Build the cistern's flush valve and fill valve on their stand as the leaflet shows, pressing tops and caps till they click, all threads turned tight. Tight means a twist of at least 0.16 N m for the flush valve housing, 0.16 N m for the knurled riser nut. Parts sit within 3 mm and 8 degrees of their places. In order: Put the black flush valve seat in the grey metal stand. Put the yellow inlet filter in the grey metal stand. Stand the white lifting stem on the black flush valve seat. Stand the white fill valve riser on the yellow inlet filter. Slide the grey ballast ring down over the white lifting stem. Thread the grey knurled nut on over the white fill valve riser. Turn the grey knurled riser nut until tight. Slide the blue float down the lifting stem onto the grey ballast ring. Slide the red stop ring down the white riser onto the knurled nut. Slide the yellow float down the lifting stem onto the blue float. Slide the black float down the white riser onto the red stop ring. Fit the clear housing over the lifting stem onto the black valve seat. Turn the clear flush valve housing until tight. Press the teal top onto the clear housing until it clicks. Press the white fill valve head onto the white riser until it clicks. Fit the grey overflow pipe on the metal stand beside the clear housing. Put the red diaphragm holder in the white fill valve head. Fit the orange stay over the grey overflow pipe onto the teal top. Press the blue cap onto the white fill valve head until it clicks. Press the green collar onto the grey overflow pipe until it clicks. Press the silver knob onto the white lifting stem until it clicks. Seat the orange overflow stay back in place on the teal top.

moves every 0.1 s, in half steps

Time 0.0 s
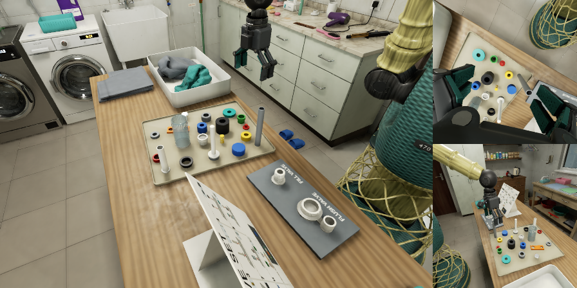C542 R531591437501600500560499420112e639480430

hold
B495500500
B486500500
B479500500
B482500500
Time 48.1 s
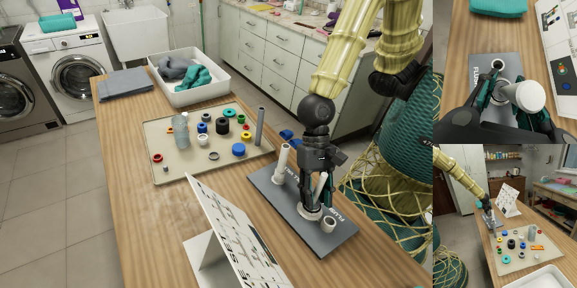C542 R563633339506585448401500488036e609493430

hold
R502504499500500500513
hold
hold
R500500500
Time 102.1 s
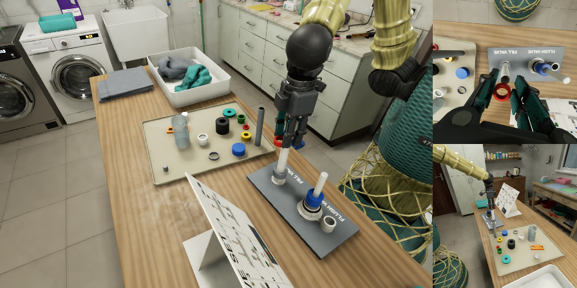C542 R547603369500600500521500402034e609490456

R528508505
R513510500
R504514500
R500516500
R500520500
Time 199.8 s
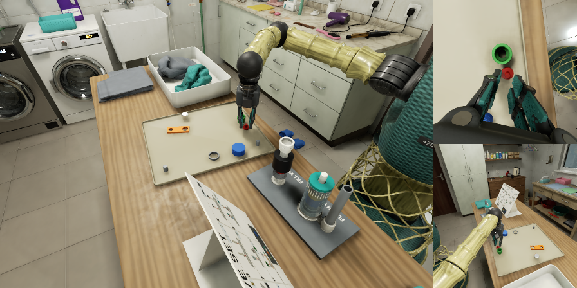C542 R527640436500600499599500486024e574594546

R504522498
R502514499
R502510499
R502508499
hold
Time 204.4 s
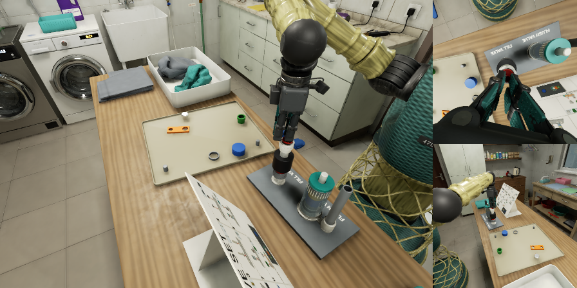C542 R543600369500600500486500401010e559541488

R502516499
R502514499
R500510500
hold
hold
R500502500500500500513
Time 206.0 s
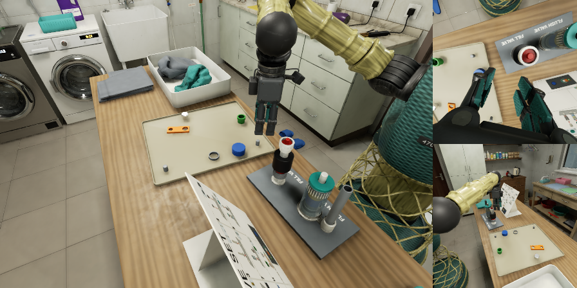C542 R529599380500600499488499401049e559547496

R427518562501496502500e498532538
R426522560501496502500e499534536
R427526562501496502500e499530531
R427528562501496502500e498532529
R428528559501496502500e496532526
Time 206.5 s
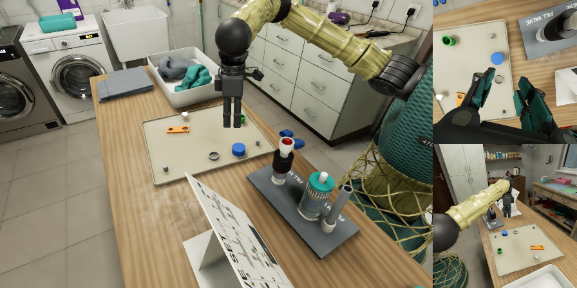C542 R508606398500600499492500400049e558556506

R428530559500496500500e497530523
R428532559501496502500e498526521
R428534559501496502500e497528517
R430534558501496502500e498524514
R430538558501496502500e496524511
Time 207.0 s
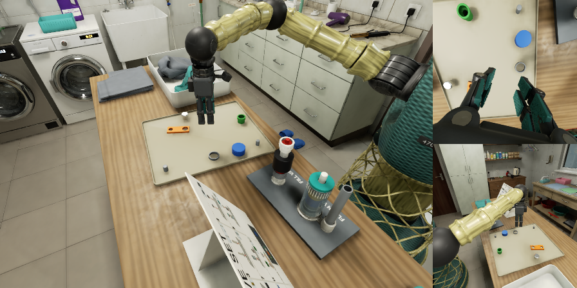C542 R488615414501600499496500400049e557564512

R431540556501496502500e494524507
R431542556501496502500e494524505
R433544555501496502500e495520502
R434548554501496502500e493522499
R435552551501496502500e489524494
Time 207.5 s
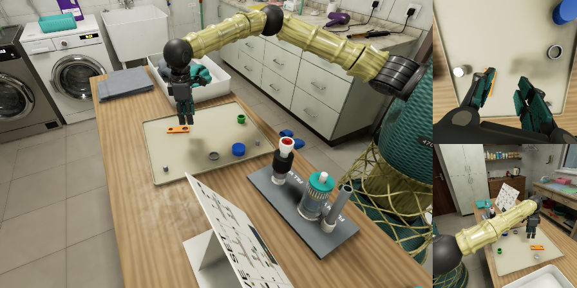C542 R469628430501600500500500400049e555570513

R446552545e489524496
R460550533501498502500
R474542521
R486534508
R496522502
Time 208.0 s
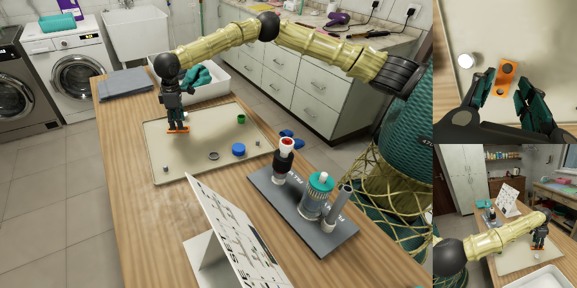C542 R459640439501600500501500400049e553575511

R500508500
R501498497
hold
hold
hold
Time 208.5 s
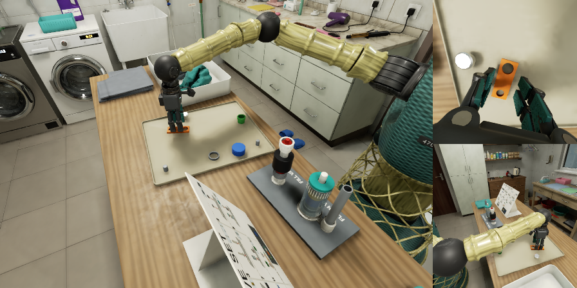C542 R458642439500600500501500400049e553576511

R501510502
R501520502
R500522500
R500518500500498500500
hold
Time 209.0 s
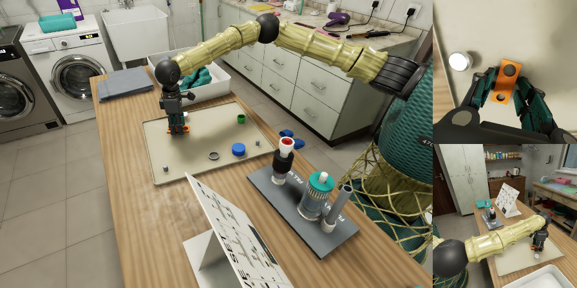C542 R458647439501600500502500400049e553577511

R502502499
R502498499500500500460
R502498499500500500460
R501498497501500502460
R502498499501500502490
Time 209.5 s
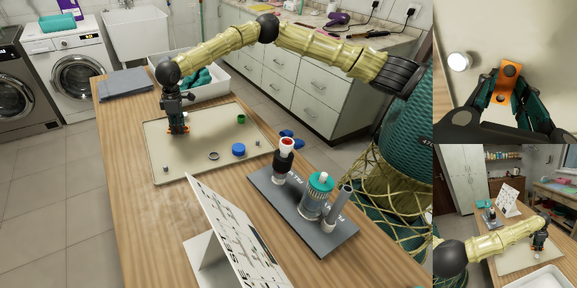C542 R458647439500600500502500400035e553577511

R502500499500500500490
R500500500500500500490
hold
hold
hold
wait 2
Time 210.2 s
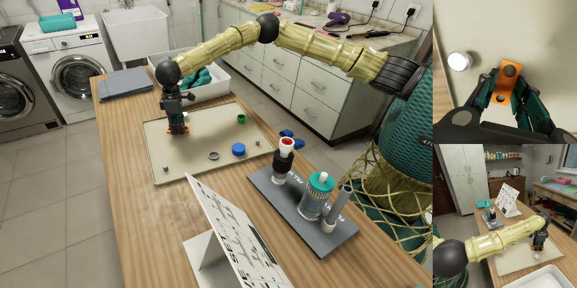C542 R458647439500600500502500400035e553577511

R503478497
R506456495500502500500e503492503
R520436482500506500500e506486504
R535428466500510500500
R550426451500514500500
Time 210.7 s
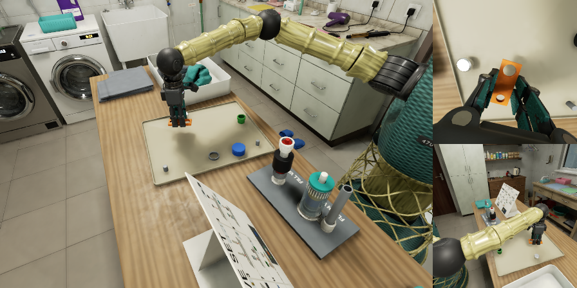C542 R463633435500600500496500400035e554573512

R560432440500516500500
R567438434500518500500e506472493
R568446432499518498500e505476491
R571452433499520498500e503474488
R571456433499520498500e501472484
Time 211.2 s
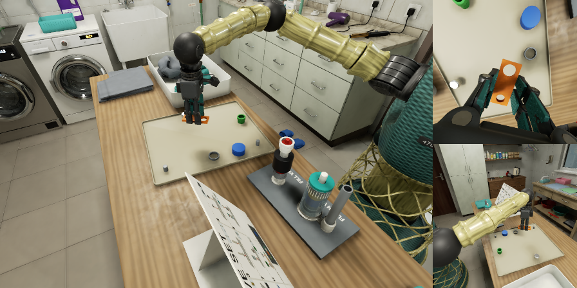C542 R482618416499600500479500402035e556565511

R570460431499520498500e502470479
R573460428499520498500e502468475
R574462427499520498500e500468471
R573464428499522498500e501466469
R574466427499522498500e502464466
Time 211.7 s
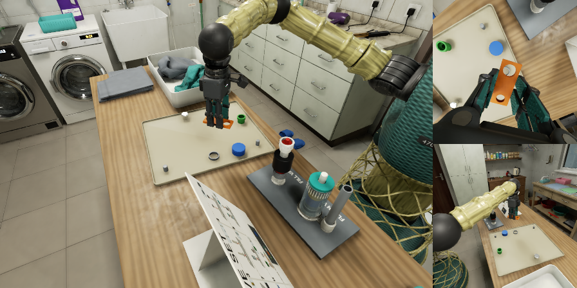C542 R501607397499600500460500409035e557556504

R576468426499520498500e501466464
R576470426499520498500e501464460
R574472427499522498500e504460456
R576474426500522500500e505460454
R575476424500522500500e505460449
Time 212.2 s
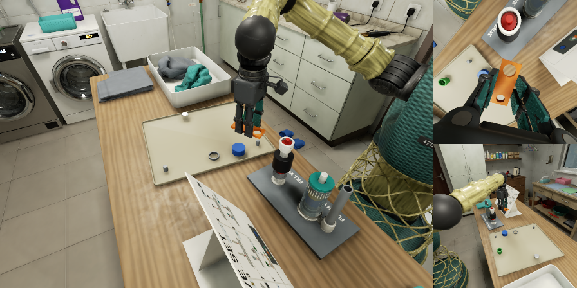C542 R522600377499600500442500419035e558545492

R575478424499522498500e506462447
R575478424497520499500e510460445
R578480425497520499500e512460444
R578482425500522500500e514460439
R577486423500522500500e514462434
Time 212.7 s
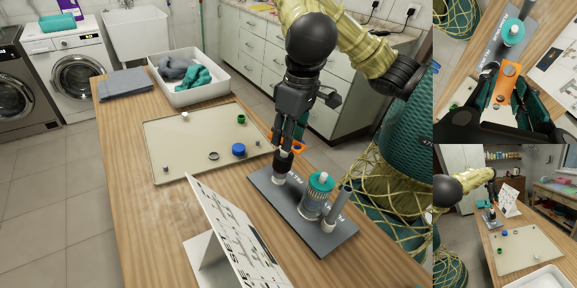C542 R544594356499600500426500433035e561533476

R577490423499522498500e516464433
R576496426497522499500e518466433
R574502427497520499500e520468432
R564510438500518500500e517476440
R550518451500514500500e511486451
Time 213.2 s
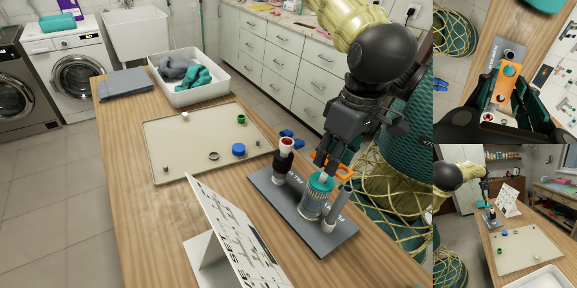C542 R563595337500600501415500448035e567524457

R531524471497508499500
R515526484497504499500
R506516495
hold
R500498500500500500500
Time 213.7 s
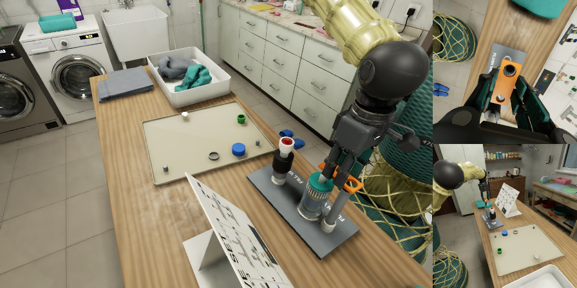C542 R566599334500600500413500451035e567523452

hold
hold
hold
R500504500
R499508498
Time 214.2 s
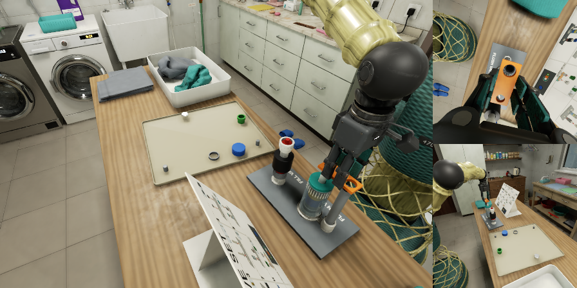C542 R566600334500600500413500451035e567523452

R499512498
R500514500
R500518500e493510499
R500524500e490512498
R500530500e492510497
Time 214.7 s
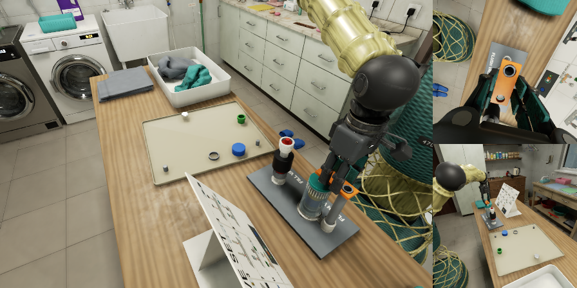C542 R566605334500600500413500451035e566525452

R501530502e492508497
R501524502e495508498
R500518500e495506498
R500512500
R500508500
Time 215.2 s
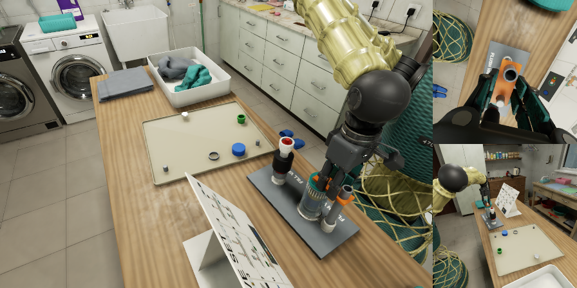C542 R566611334500600500413500451035e564527451

hold
hold
R500502500500500500513
hold
hold
hold
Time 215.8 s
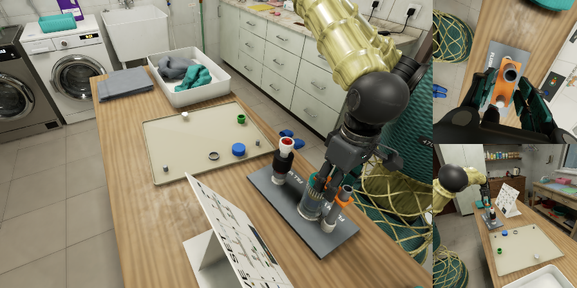C542 R566611334500600500413500451048e564527451

R502496499
R499480503
R495464509500500500512
R481454531e504496538
R464454551e499502560
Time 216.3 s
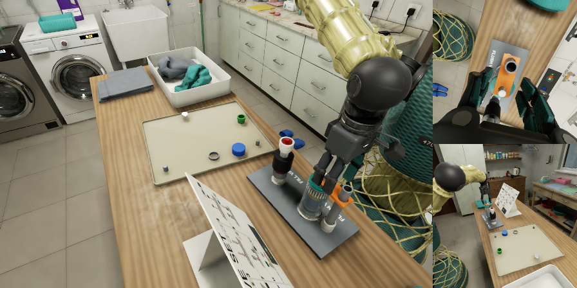C542 R564605337500600500413500451061e565526455

R453460570e497506572
R447466577e498510578
R446476579e498518578
R445484582e498522578
R443492583e497524576
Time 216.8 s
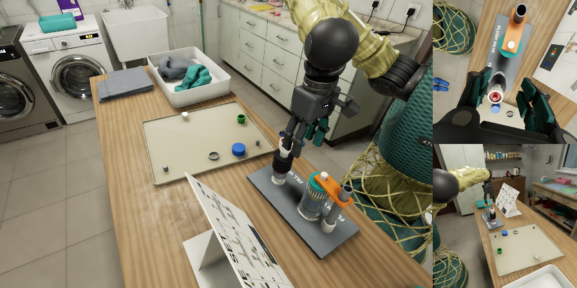C542 R549596358500600499413500451060e564530477

R443496583e498526573
R443504583e499530571
R443514583e498536569
R445522582e499540564
R446530579e500542562
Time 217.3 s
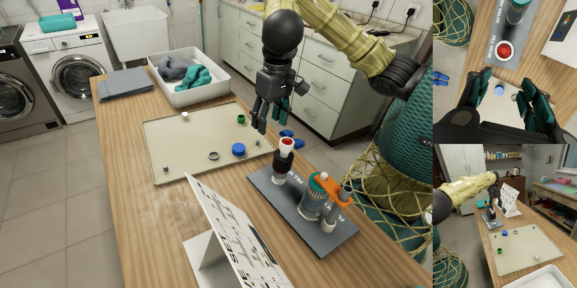C542 R533599381501600499413500451060e564539498

R448542574e498544558
R453554570e495546553
R457568561e495548546
R464576551e495546537
R473586541e494544529
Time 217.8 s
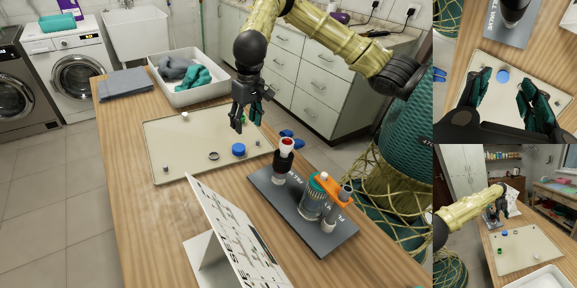C542 R520615400501600499413500451060e563553512

R481588531e492540521
R489580518e492532510
R495566509e491526504
R499548503e492520501
R500532500
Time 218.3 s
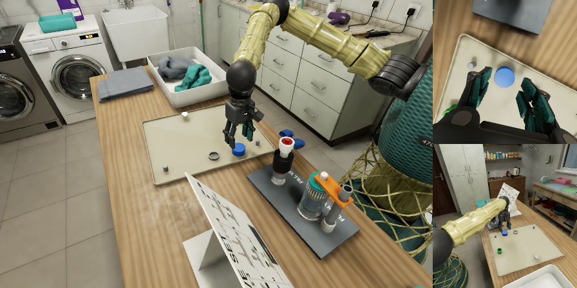C542 R517635405500600500413500451060e560561515

R502518499
R502504499
hold
hold
R502510499
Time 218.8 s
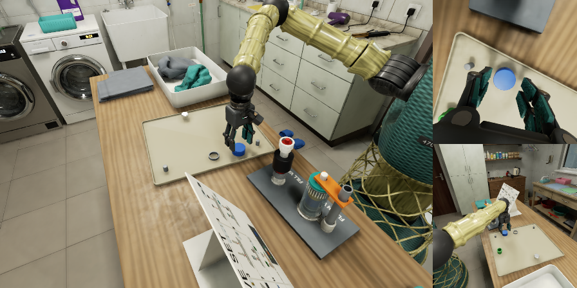C542 R517638405500600500413500451060e560562515

R503522501
R503528501
R502526499
R502520499
R502514499
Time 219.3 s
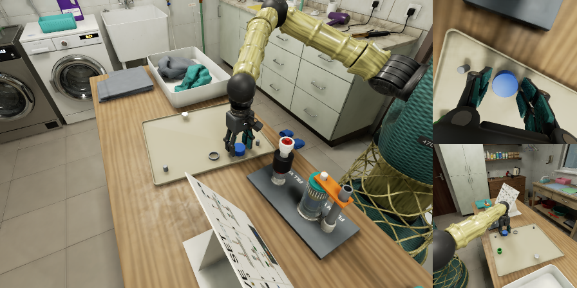C542 R518644405500600500413500451060e559563515

R500508500
hold
hold
R502498499500500500460
R502498499500500500460
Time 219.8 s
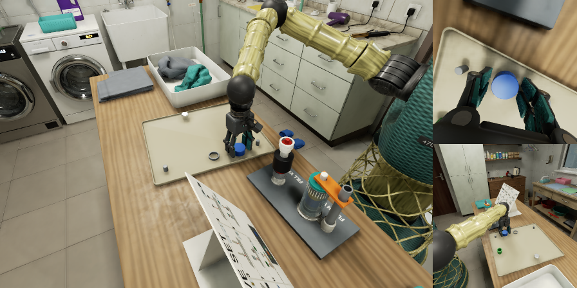C542 R518646405500600499413500451058e559563515

R501498497500500500460
R499498498500500500490
R500498500501500502490
R502500499501500502490
R502500499
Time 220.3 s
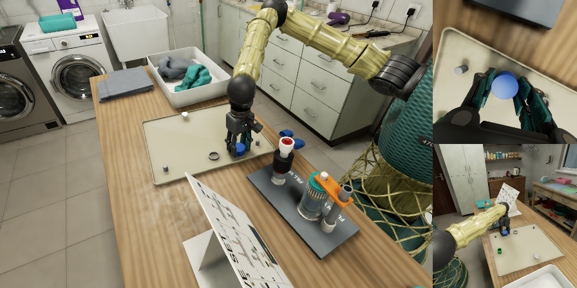C542 R518645405500600500413499451046e559563514

hold
hold
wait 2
R502480499e501500502
R503458497e503494503
R508438488500494500500e505484496
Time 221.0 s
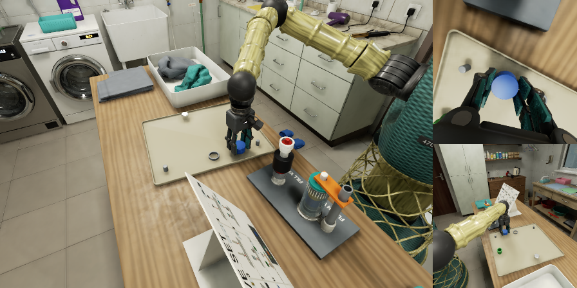C542 R518641404500600499413499451046e560562515

R515426480502488499500
R523418468502482499500
R529416458500478500500
R533420452500474500500e503462468
R536424449499472498500e499466463
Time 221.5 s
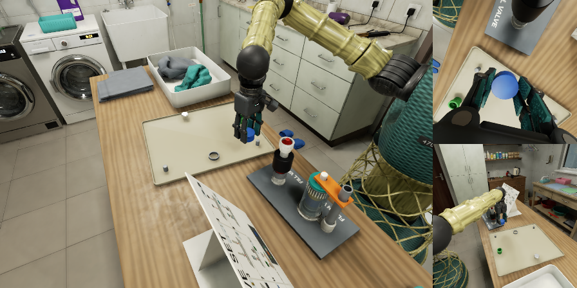C542 R524619395499600500424499436046e561552509

R539428445499470498500e500462456
R540430442500468500500e502460455
R543434439500468500500e501464453
R543438439500468500500e502464451
R537450446500470500500e502470455
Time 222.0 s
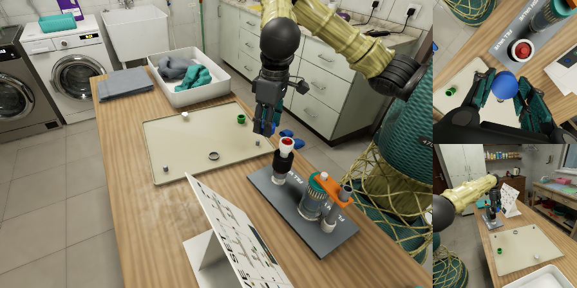C542 R535600380500600500446500416046e562542496

R530464455500474500500e499480463
R524482467499482498500
R517496475499488498500
R509500487500492500500
R503500497
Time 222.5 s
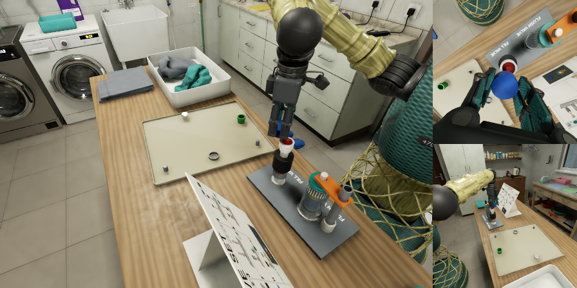C542 R541596371500600500461500408046e561538489

hold
hold
R518504492
R535506484
R531508486
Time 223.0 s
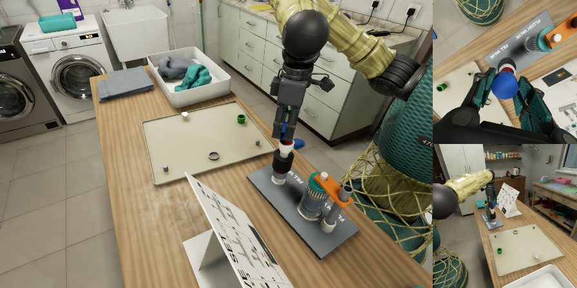C542 R544597370500600500461500408046e562537488

R516510493
R505512498
R500512500e495510502
R500516500e493514503
R500520500
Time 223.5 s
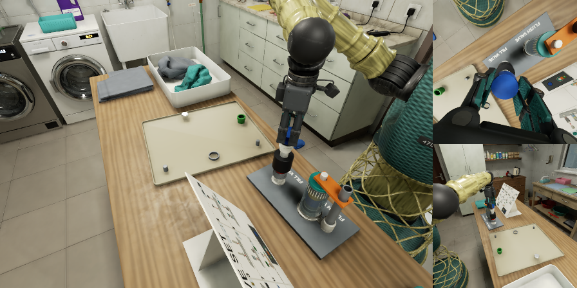C542 R546600369500600500461500408046e561538487

R500520500
R502516499
R502514499
R502508499
R502504499
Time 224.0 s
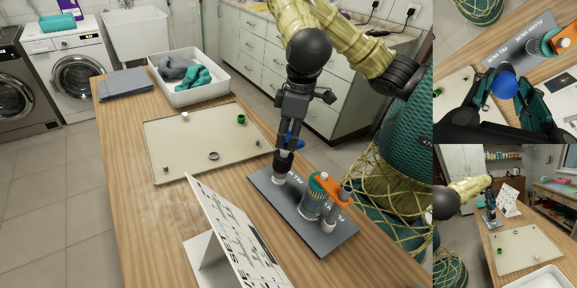C542 R546604369500600500461500408046e560539487

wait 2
R500508500
R502514499
R502520499
R500522500
R500524500
hold
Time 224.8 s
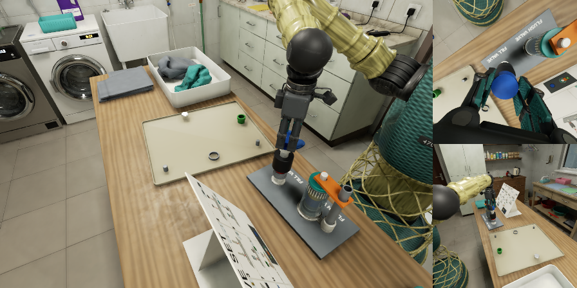C542 R546604369499600500461499408046e560539487

hold
R500514500
R500506500
R501500502e496506502
R503496501
R502494499
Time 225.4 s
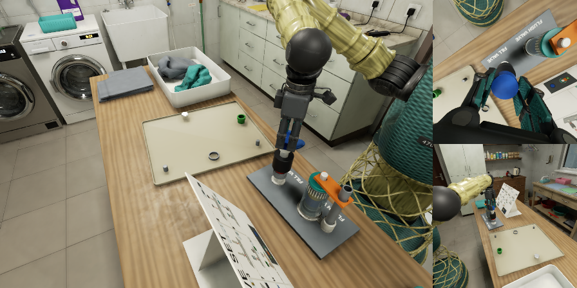C542 R546604369500600500461500408046e560540488

hold
R502494499500500500500
hold
R503494501500500500513
hold
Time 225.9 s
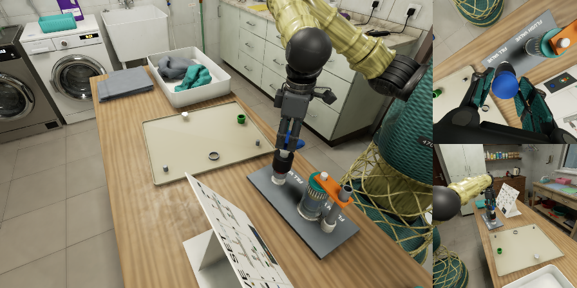C542 R546604369500600500461500408051e560539488

hold
hold
R499500498
R500480500
R501458502
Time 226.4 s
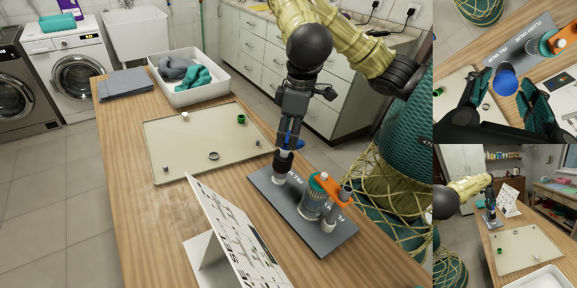C542 R546601369500600500461500408059e561538488

R498442514e512488512
R493438532500500500488e513494529
R482468563e510514557
R476504588e508536580
R474530597e505552588
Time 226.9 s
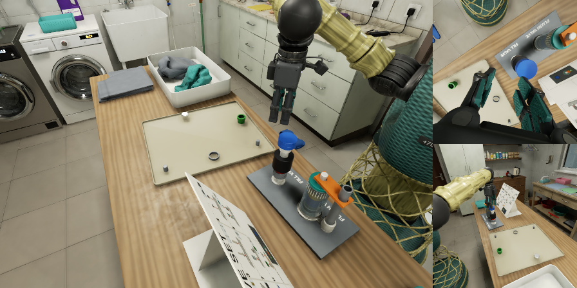C542 R542593385500600499461499408047e564541500

R473540596e507558587
R476544592e509560584
R476548592e512564580
R476552592e513570577
R477554590e516572574
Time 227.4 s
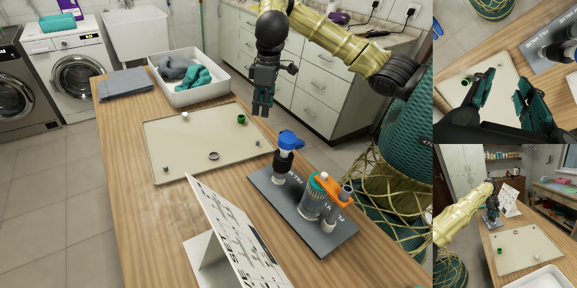C542 R535606410500600499461499408047e567559523

R478554587e519574571
R478556587e520582568
R478558587
R478560587
R477560585
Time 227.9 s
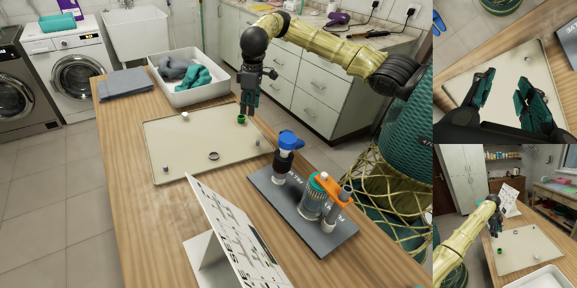C542 R529621432500600499461499408047e573582543

R479560580
R484556567
R486546552
R492536535
R497526521
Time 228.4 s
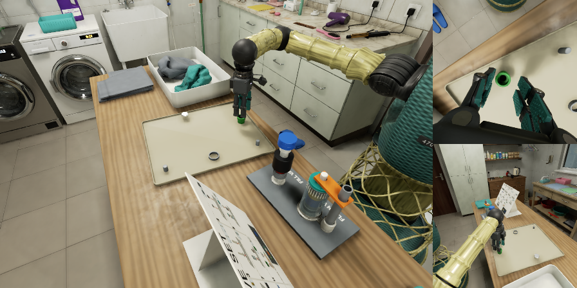C542 R524636450500600499461499408047e580601553

R500514509
hold
hold
hold
R499510498
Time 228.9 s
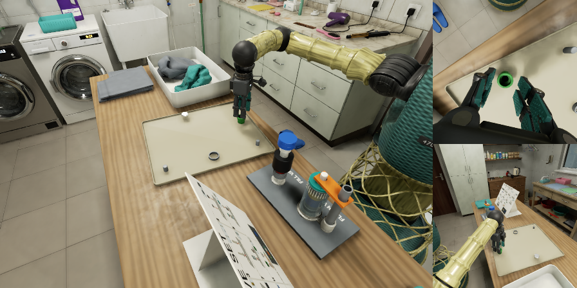C542 R524637450500600500461500408047e581602554

R499524498
R501526497
R502520499
R502516499
R502512499
